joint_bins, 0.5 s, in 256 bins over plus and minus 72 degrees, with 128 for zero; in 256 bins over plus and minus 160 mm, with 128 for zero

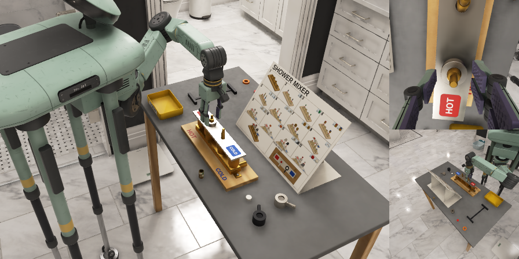R joints -26 109 67 131 61 93 -7, 451 -230 141, 0 0 -100, -97 23 0, 47. Torso joints 619. Base. Camera -396 -980 1022, 55 54 -64, 70 -71 0

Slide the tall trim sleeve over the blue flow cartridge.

125 136 123 99 122 142 134 101 128 128 128 128
